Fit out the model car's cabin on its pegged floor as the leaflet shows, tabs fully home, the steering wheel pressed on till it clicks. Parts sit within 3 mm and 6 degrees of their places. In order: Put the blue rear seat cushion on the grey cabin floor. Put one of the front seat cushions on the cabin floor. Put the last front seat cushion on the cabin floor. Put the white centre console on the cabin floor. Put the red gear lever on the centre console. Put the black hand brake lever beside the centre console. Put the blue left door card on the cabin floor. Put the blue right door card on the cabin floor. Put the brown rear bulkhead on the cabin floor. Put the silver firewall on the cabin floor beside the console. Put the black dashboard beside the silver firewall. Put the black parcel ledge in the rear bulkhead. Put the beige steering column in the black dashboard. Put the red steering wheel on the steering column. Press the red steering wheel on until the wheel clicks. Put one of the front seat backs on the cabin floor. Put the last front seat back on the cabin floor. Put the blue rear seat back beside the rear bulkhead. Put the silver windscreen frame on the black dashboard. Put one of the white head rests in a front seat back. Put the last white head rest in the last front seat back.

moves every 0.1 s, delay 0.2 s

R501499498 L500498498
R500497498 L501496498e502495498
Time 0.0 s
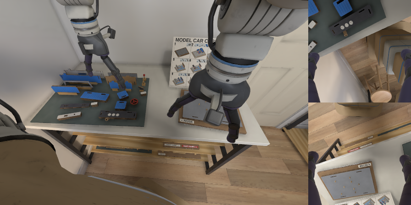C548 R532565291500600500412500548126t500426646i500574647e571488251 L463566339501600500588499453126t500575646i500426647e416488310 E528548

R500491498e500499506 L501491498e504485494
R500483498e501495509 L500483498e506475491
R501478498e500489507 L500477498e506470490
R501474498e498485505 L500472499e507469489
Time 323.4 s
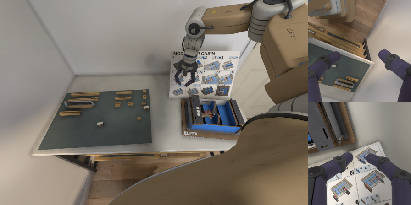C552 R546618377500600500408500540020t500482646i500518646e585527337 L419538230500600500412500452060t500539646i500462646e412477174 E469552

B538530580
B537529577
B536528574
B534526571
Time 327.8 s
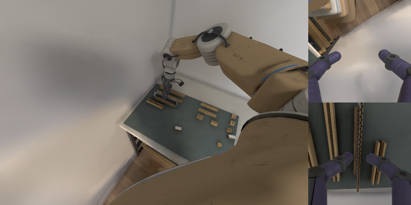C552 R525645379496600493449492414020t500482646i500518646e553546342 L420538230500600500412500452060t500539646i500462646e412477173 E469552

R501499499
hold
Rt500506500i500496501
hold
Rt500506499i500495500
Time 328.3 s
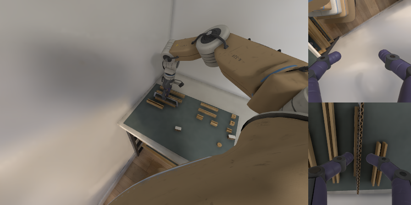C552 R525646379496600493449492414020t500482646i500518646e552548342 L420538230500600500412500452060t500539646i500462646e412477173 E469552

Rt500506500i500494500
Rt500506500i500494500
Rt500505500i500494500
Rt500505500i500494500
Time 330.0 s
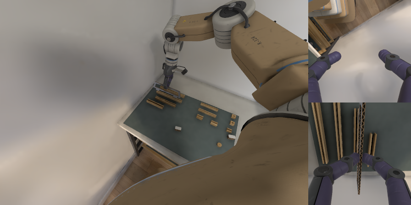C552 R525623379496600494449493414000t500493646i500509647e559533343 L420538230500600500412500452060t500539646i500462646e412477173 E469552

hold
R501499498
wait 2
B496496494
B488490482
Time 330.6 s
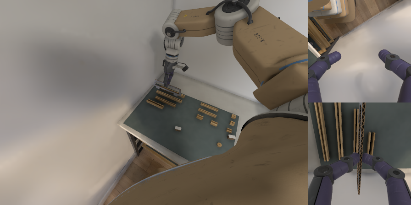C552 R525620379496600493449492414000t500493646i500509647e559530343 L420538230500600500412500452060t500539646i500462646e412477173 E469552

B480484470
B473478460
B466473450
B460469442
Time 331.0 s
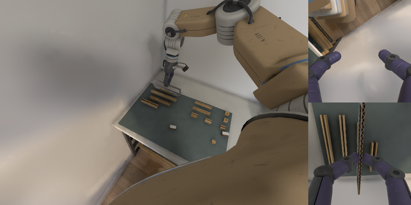C552 R526620379496600493449492414000t500493646i500509647e561530342 L420538229500600500412500452060t500539646i500462646e414477172 E469552

B456466436
B455465434
B456466435
B457467437
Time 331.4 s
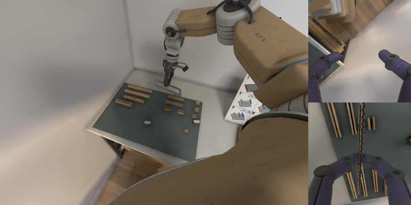C552 R525620379496600493449492414000t500493646i500509647e560530342 L420538229500600500412500452060t500539646i500462646e413477172 E469552

B460469442
B467473451
B473478460
B481485472
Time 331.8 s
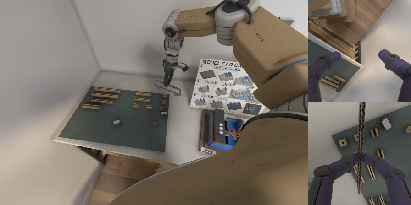C552 R524620379495600493449492414000t500493646i500509647e558530343 L419537230500600500412500452060t500539646i500462646e411477173 E469552

B489491483
hold
hold
hold
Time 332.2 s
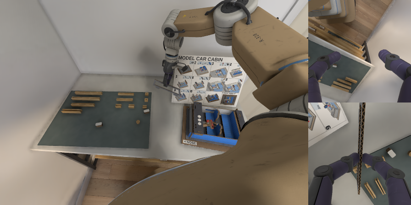C552 R524620379495600493449492414000t500493646i500509647e556531343 L419538230500600500412500452060t500539646i500462646e411477173 E469552

hold
hold
hold
hold
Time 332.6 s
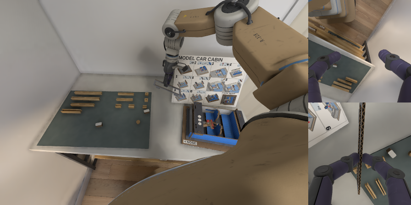C552 R525620379496600493449492414000t500493646i500509647e559531343 L420538230500600500412500452060t500539646i500462646e413477173 E469552

hold
R505497493501492500500
R511496486501483500500
R518494478501474500500
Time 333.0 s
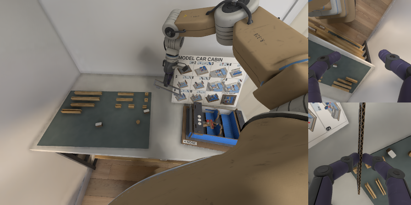C552 R525620379496600493449492414000t500493646i500509647e559531343 L420538230500600500412500452060t500539646i500462646e412477173 E469552

R522493473501467500500
R523493471501464500500
R523493472501464500500
R523493471501463500500
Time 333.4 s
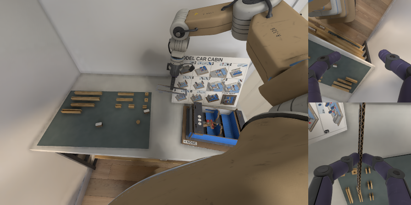C552 R532618371498600495484494401000t500493646i500509647e571526342 L420538230500600500412500452060t500539646i500462646e412477173 E469552

R523493471500463499500
R524493472499464499500e521492492
R524493471499463499500e522490490
R523493471499464499500e522494490
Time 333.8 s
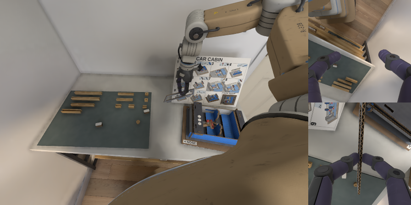C552 R541616359501600496538496408000t500493646i500509647e584523339 L419538230500600500412500452060t500539646i500462646e412477173 E469552

R523493471499464498500
R522494472499464498500
R521497473499466498500
R516508479498474499500
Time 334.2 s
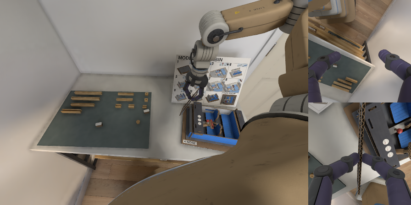C552 R552613346504600497581495442000t500493646i500509647e594520334 L419537230500600500412500452060t500539646i500462646e412477173 E469552

R511518486498483499500
R506518493499492499500
R501512498
R500506499
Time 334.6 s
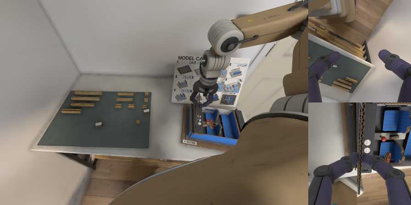C552 R559617338507600498597493479000t500493646i500509647e600523332 L419538230500600500412500452060t500539646i500462646e412477173 E469552

hold
hold
hold
hold
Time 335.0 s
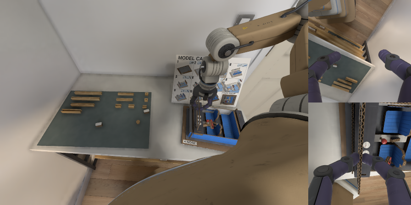C552 R559621337507600498598493480000t500493646i500509647e600525332 L419538230500600500412500452060t500539646i500462646e412477173 E469552

R499499499
R499500498501500501500
R500501498
R500503498e500506501
R500504499e498507502
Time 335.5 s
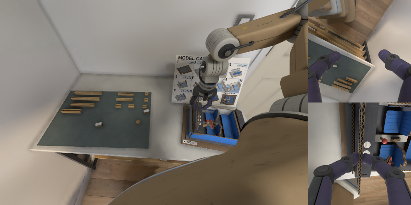C552 R559621337507600498598493480000t500493646i500509647e600525332 L419538230500600500412500452060t500539646i500462646e412477173 E469552

R500504499
R500504499
R500504499
R500503499
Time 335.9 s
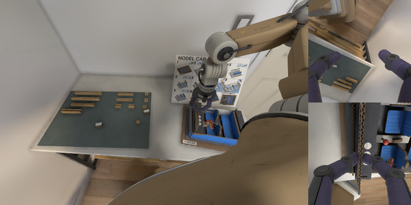C552 R559623337506600498598494480000t500493646i500509647e600528333 L419538230500600500412500452060t500539646i500462646e412477173 E469552

R500503498
hold
R500500499
hold
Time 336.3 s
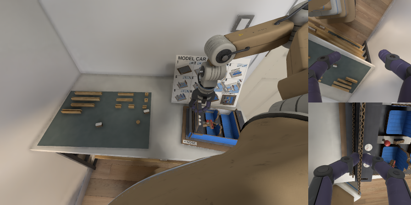C552 R559626337506600498598494480000t500493646i500509647e600529333 L419538230500600500412500452060t500539646i500462646e412477173 E469552

hold
R500499499
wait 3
Ri500491497
Rt500503499i500496499
Rt500499500i500501500
Rt500497500i500503500
Rt500495500i500504500
Rt500490500i500508500
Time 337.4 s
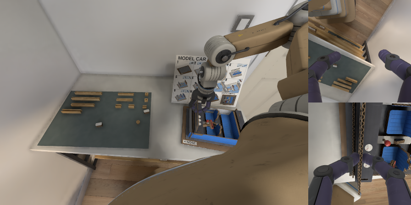C552 R559626337506600499598494480001t500493646i500510647e600529333 L419538230500600500412500452060t500539646i500462646e412477173 E469552

Rt500492500i500505500
hold
R500497499t500499500
R500490499
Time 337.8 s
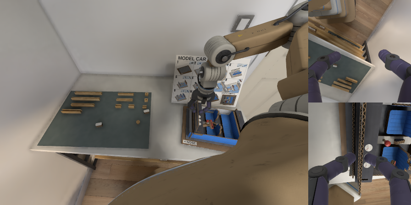C552 R559626337506600499598494480016t500484646i500516647e600529333 L419538230500600500412500452060t500539646i500462646e412477173 E469552

R501482499
R501481498
R501484498
R500489499
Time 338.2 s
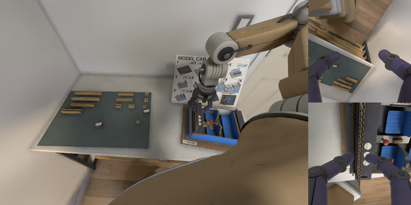C552 R559622337506600499598494480017t500483646i500517647e601528332 L419538230500600500412500452060t500539646i500462646e412477173 E469552

hold
hold
hold
hold
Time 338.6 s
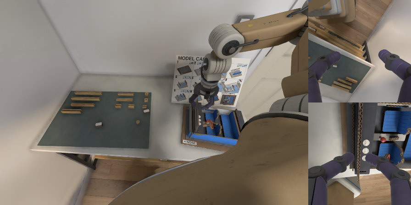C552 R559618337506600499598494480017t500483646i500517647e602526331 L419538230500600500412500452060t500539646i500462646e412477173 E469552

hold
R499499499
hold
hold
hold
